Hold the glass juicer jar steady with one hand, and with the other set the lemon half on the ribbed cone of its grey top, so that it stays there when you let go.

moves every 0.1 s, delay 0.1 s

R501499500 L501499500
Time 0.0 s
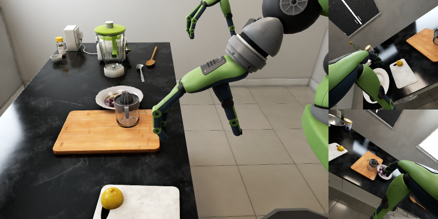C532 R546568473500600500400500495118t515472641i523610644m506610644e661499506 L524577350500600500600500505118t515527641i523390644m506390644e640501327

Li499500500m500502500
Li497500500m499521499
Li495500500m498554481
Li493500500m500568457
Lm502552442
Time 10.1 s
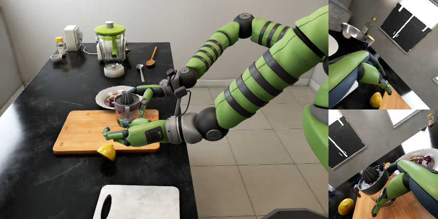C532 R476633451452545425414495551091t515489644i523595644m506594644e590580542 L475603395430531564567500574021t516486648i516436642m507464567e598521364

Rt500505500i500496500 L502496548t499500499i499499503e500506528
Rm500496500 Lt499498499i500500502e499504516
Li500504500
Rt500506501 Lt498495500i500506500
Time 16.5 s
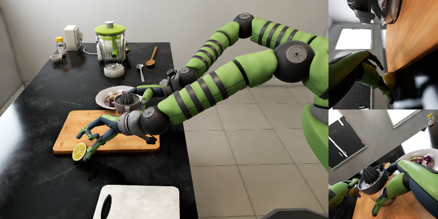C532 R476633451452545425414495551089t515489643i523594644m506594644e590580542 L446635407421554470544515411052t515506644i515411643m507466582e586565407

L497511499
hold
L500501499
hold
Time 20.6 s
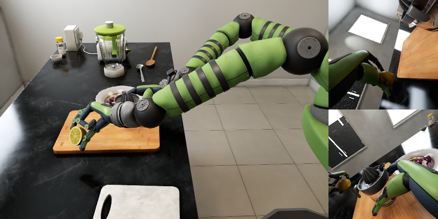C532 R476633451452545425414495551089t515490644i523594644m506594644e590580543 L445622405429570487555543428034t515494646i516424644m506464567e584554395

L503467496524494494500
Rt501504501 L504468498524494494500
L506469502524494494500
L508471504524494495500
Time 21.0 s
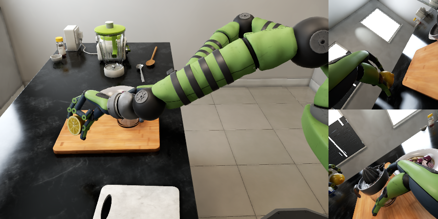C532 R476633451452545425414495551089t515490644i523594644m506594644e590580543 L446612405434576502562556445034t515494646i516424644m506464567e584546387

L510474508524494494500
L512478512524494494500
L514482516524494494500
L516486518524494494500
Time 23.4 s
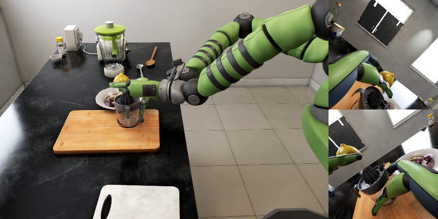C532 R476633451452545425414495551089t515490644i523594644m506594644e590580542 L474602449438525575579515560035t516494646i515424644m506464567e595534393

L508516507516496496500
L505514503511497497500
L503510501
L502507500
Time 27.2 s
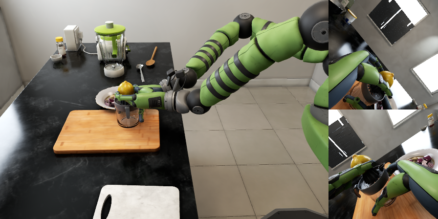C532 R476633451452545425414495551089t515490644i523594644m506594644e590580542 L476610452436514575576500565036t515495646i514422644m506464567e592540394

hold
hold
R501500499t500503501i500497501m500496500 Lt499503500i500498500
R501501499t500501500i500499500m500499500 Lt499509499i500492500m500502505
Rt500499502i500501500m500501500 Lt499510498i500491499m500503509
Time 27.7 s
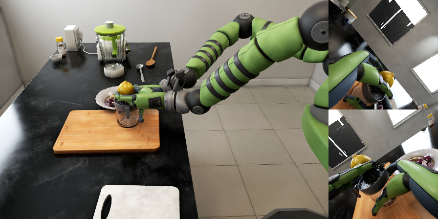C532 R476633452452545425414495551089t515490644i523594644m506594644e590580542 L476610452436514575576500565039t516496646i515421644m506464567e592540394

Rt501505503m500501500 Lt500506498i500494499m500503510
Rt500500501i500502500m500502500 Lt500501499i500499500m500500508
Rt500494498i500503500m500503500 Lm500499505
Rt499490497i500506500m500506500 Lt500499500m500500503
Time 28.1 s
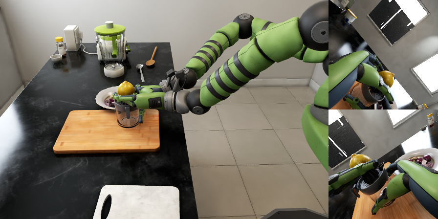C532 R476634452452545425414495551089t516492646i523595644m506595644e590580542 L476610452436514575576500565049t515505644i515413643m506467577e592540394

Rt500487497i500510500m500510500 Li500501500m500500502
hold
Rt500494499
Lm500500501
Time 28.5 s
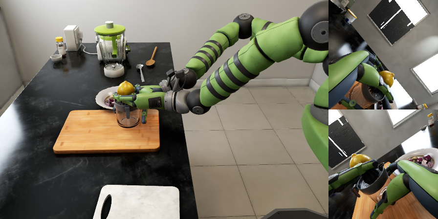C532 R476634451452545425414495551111t515479643i523605644m506605644e590580542 L476610452436514575576500565048t515503644i515414644m506466580e592540394

hold
Lt500503499i500498500
R504497502t500499500 L504497496t500504499i500496500
R506494506 L507495492t500504499
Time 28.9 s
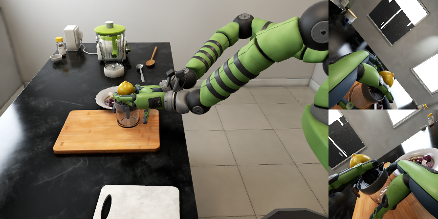C532 R476634451452545425414495551115t515476642i523606644m506606644e590580542 L476610452436514575576500565049t515504644i515414644m506466581e592540394

R512489515 L514490485
R517484523 L520485477e510478487
R524478534 L529479467e515468480
R529473542 L535474458e520462472
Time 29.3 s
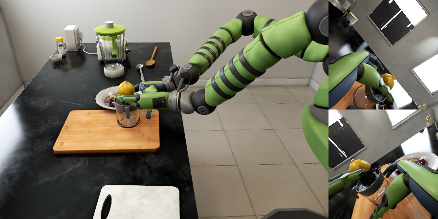C532 R480631457452545425414495552115t515476642i523606644m506606644e594578545 L480607447435514575576500565053t515507643i515411644m506467581e594536392

R533469548 L540472453e523459466
R533469548 L540472452e525461463
R528474539 L534476460e521469469
R521481528 L524482470
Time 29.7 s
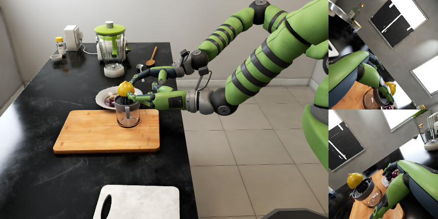C532 R489622472452545425415495552115t515476642i523606644m506606644e608568554 L492599433435514575576500565053t515507643i515411644m506467581e601523382

R512489516 L514490483
hold
hold
L502498498
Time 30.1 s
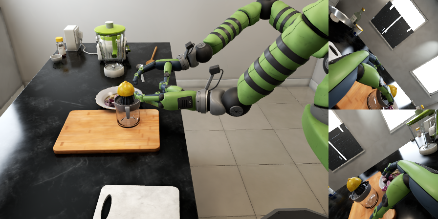C532 R493618478452545425414495551115t515476642i523606644m506606644e615564557 L496596428435514575576500565053t515507643i515411644m506467581e605517376

hold
hold
hold
hold
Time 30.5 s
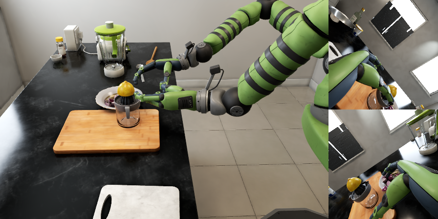C532 R493618478452545425414495551115t515476642i523606644m506606644e616564558 L497595427436514575576500565053t515507643i515411644m506466581e605517376

hold
hold
hold
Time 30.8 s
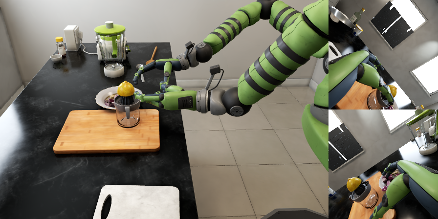C532 R493618478452545425414495551115t515476642i523606644m506606644e616564558 L497595427436514575576500565053t515507643i515411644m506466581e605517376

hold
hold
hold
hold
hold
hold
L501499499
done
